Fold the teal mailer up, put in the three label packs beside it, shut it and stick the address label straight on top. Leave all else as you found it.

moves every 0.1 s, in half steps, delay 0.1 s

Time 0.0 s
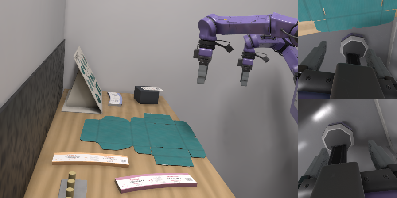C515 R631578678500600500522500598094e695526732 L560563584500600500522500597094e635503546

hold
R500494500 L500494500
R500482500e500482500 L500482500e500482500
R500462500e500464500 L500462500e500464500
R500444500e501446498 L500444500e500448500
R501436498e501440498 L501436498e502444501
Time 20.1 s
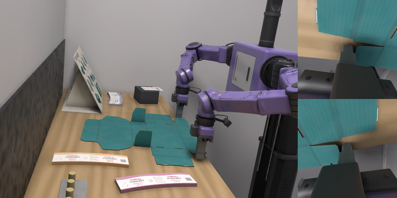C515 R551626648500600500491500600000e570548726 L561626536500600500491500600000e614547475

hold
L500500500
R500502494 L499502504
R500504484 L498506514
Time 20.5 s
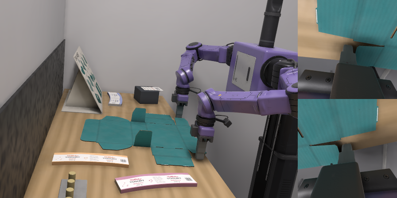C515 R551626648500600500491500600000e570549726 L561626536500600500491500600000e614547475

R501500480496500499500 L499500520504500501500
R501486480487500500500 L497486521514500502500
R502472483477500499500 L499472520524500502500
R501462480470500498500 L499464523531500503500
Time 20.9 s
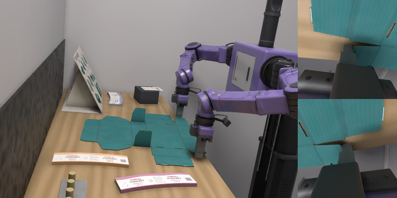C515 R551625645501600496491504600000e569549725 L560625538499600504491496600000e613547475

R504460474466500497500 L499464528534500503500
R503462469466500497500 L498466533534500503500
R503466463463500497500 L496468539534500503500
R504472459463500497500 L496472544536500504500
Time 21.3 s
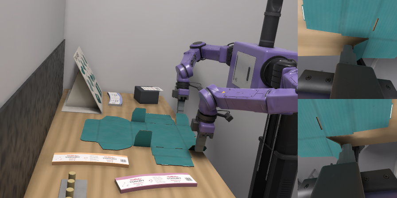C515 R551619641502598478491522597000e575547730 L560620542498598522491478597000e620546474

R503476450470500498500 L494474550531500503500
R504480440480500499500 L494476559
R506490429e450510470 L494486569
R506506423e434516457 L493504576
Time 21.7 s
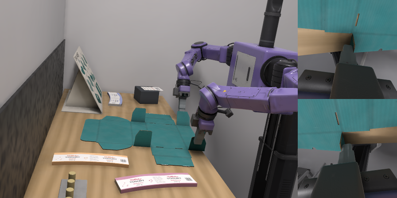C515 R552615633503593463491537593000e577547731 L560615551496593537492463593000e622546474

R506526429506500500500e423522442 L493524573496500499500
R505540436514500502500 L495540564486500498500
R505550451524500502500 L495550549476500498500
R503552466534500503500 L497552534466500497500
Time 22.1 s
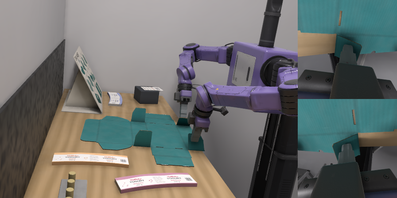C515 R553619621503594467491533594000e565550723 L558619562497594533491467594000e609546476

R501544480531500503500 L499544520470500498500e416512539
R501528490521500503500 L499528510479500500500e448510526
R499498502504500501500 L500498497494500500500e496504502
R499466510490500499500 L502464489510500501500
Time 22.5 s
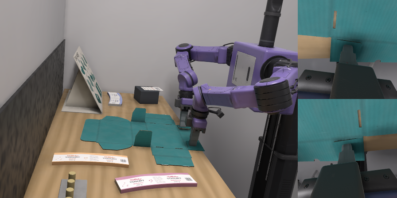C515 R553625618501598482491518598000e554551710 L558625565498598518491482598000e594548482

R497442531483500498500 L503442469518500500500
R496430557483500498500 L504430443517500502500
R495440585490500499540e593480594 L510442418
R494456608503500500540 L511460399500502500500
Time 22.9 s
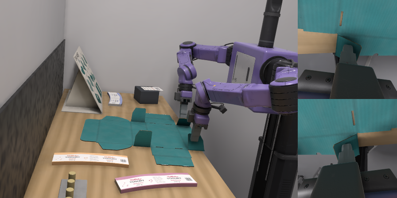C515 R553617624502597475491525596000e560548717 L558617559497597525491475596000e603546478

R491456596523500501538 L509466404486512501536
R495444554546500502500 L506460429470528501500
R500454500550500506500 L502452467462544501500
R501492456538500511500e398474401 L497452500462556501500
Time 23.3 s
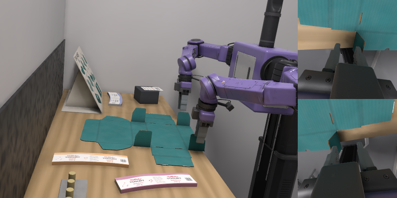C515 R552608637501599487491513599044e570543727 L560610546498598518499482598036e617544474

R502548446518500519500e420510415 L491458529469562502500
R503594463506500524500e452546445 L490466552479568503500e404484531
R505598485499500523500 L488472569489570501500
R505568497497500516500 L489478577496572502500
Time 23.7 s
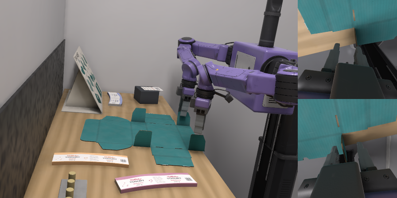C515 R552616630491600500491499600044e556542713 L559603550500600501534499594036e604540478

L486480580499572502500
L487482579500572500500
L488484566500560500500e434494543
L493490542e460504528
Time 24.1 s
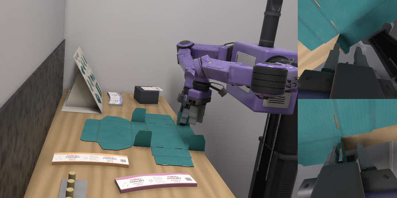C515 R552622629486599499491500600044e555547711 L557600563500600500569500573036e590538485

Le484504513
hold
hold
hold
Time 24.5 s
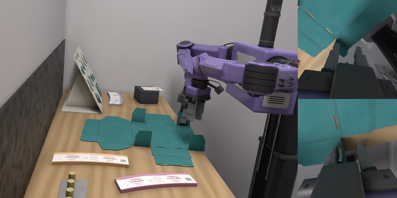C515 R552622630486599498491500600044e555547712 L556599567500600500576500565036e585538488

R501500490500500500460 L503506508500510503500
R500500482500500500460 L506510518498520506500
R501500480500500500460 L507516525496528510500
R500500487501500498500 L509516526496530510500
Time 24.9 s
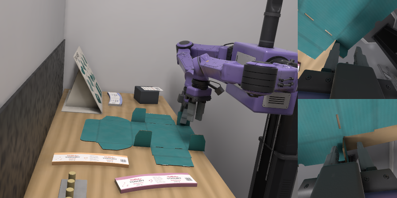C515 R553622628486599499491500600044e554547710 L557600568498600499580502560036e584538489

R500500494502500489500 L509516526496530510500
R497496500502500476460 L511516528496532510500e480516514
R492492501504502453489e497498495 L511516528495532512500
R489490501505502436500e492502488 L509516526495532512500
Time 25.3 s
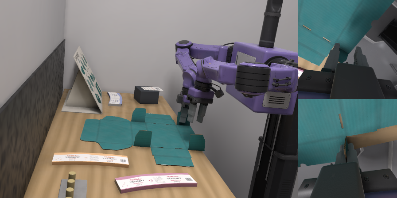C515 R552621627494600500491500600006e553546708 L558603572492600498589508545036e581539492

R486488498506502423500e484508473 L509516526495530512500
R486490498507500419500e476510458 L507516525496530510500
R484492497507500416500e470518443 L509516526496530510500
R483494496507500416500e468522433 L509516526496530510500
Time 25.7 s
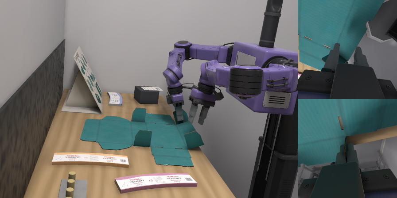C515 R550619627540592504491499600006e549547703 L560606577484599497595516526036e576543496

R483496496507502416500e467526422 L509516526495530512500
R483498496506502420500e470530416 L507516525496530510500
R487500497503502442500 L506512518
R491502498502500467500 L504506511499512504500
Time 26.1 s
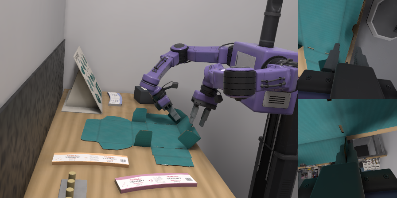C515 R547618626572569506491500600006e545550693 L561608581479598498597521512036e574544498

hold
R502502501
hold
hold
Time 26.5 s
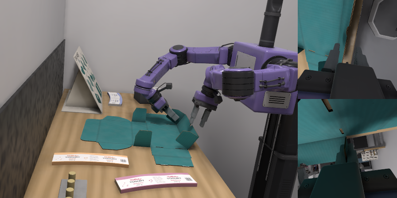C515 R546618626578562507491500600006e544552688 L561609582477597498597523508036e573545500

L481522497498500514500
L466546494498500530500
L457564495496500541500
L461562496497502543500e500552513
L472546499497502537500e498546511
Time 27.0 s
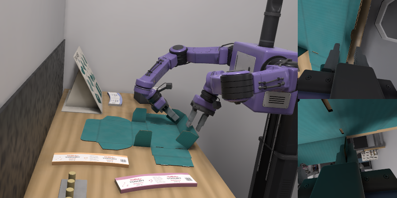C515 R546618626578562507491500600006e544552689 L557614581466594497594534508036e573549500

L484528500499500528464e499534510
L493514499498500517500
hold
hold
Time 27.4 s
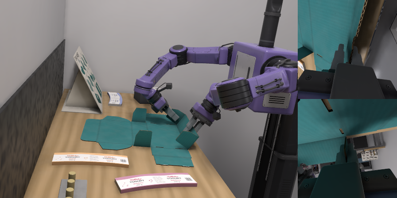C515 R546618626578562507492500600006e544552689 L554620581450586496586550507007e572555502

R503502500500500497538
hold
hold
hold
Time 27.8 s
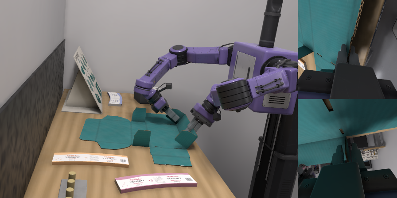C515 R547618626578562507492500600036e544552688 L553620581448585496585552507007e572555502

R494496500500500503500 L500500500501500496500
R469478505501500508500 L500500500501500477500
R439458506498500517500 L502498501503500457500
R411452505498500524500e495462490 L502496501504498437500e506476484
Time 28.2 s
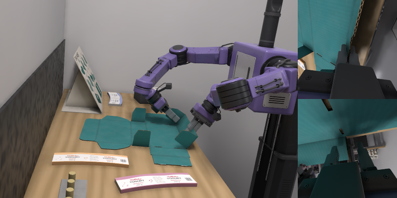C515 R544617626577563506492500600044e544550688 L553620581453588496588548506007e572553501

R395460499496500529500e491468479 L503496500506498426500
R387476493498500530500e492484469 L503498500506498423500
R383490489499500531500 L502498501506498429500
R383502486498500533500 L503500503505498449500
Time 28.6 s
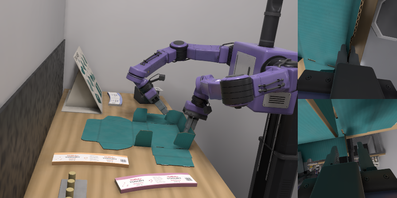C515 R530611626568573505492500600044e543546686 L554620581485599498599516507007e573551500

R383510486498500533500 L503500503504500471500
R390528490498500530500e493520441
R402544492498500524500
R433540495498500517500
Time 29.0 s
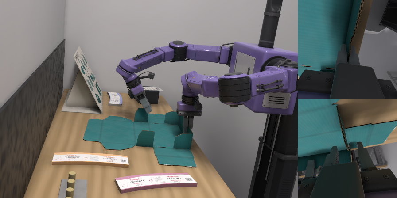C515 R511612624555584504492500600044e541546677 L554619581506600500599494508007e572550501

R463528497
hold
hold
hold
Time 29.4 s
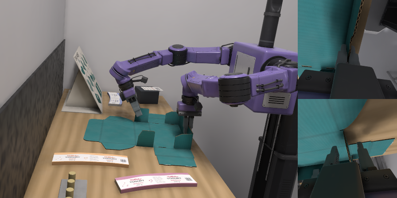C515 R502617623549587504492500600044e541550670 L554619581506600500599494508007e572550501

hold
R501500498500500500460
R504500498500500500460
R505500497500500500460
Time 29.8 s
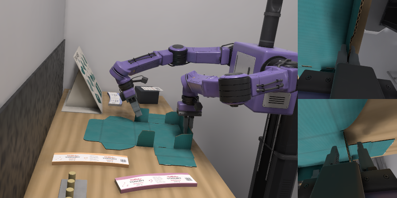C515 R502617623548588504492500600042e541550671 L554619581506600500599494508007e572550501

R504498498502500501489
R505496497499500510500
R508492499498500524500
R517488502496500544500e512470600
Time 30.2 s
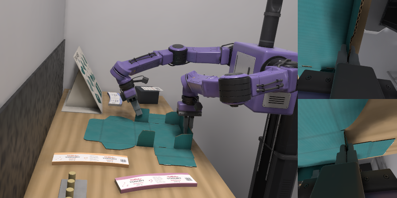C515 R503617623547588504492500600006e541549672 L554619581506600500599494508007e572550501

R524482502496500560500e520462618
R531480503494500569500e529464620
R536480502493500573500e535470609 Le500500500
R538484501493498573500e537478595
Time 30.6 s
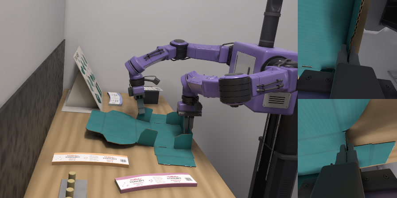C515 R506615624519598503493499600006e543543688 L554619581507600501600493506007e572550501

R540488500493498573500e535484578
R543494500493498573500e531494562
R545500500494498571500e526506552
R545510500494498571500
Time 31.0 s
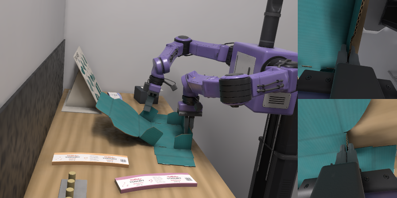C515 R511611624471596499493499600006e550540705 L554619581507600501600493506007e572551501

R544516501494498571500
R541524501492498570500e502546504 Le500500500
R537530500492496570500e498562493
R531536501495498570500e493582478
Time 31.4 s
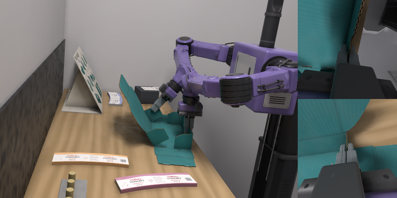C515 R518611625437578496493499600006e551542707 L555619581506600501600493506007e572551501

R526540501495498567500e495592469
R516534500497498550500e495570472
R506522500e499542483
hold
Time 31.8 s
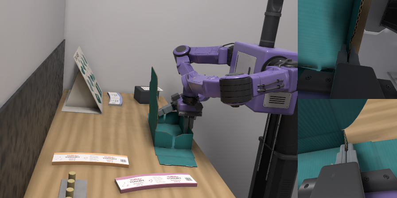C515 R523615625414550493492501600005e551555704 L554619581506600501599494508007e572550501

hold
hold
R496514502500502503500
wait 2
L500502500500500497523
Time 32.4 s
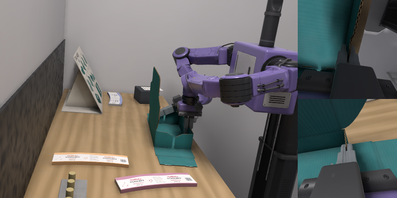C515 R524614624412547492491500600002e551556703 L554619581506600501599494508007e572550501

hold
hold
hold
L496478499
